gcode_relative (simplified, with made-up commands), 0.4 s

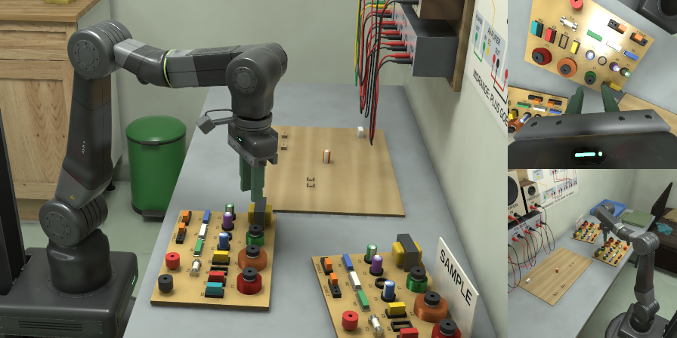R 491 -237 127, 0 0 -100, -50 87 0, 34. Base. Camera 565 -1333 735, -6 89 -46, 100 7 1

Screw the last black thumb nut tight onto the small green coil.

G91 G1 X-16.2 Y7.9 Z48.8 A-0.1 B-0.2 C0.0 S109.8
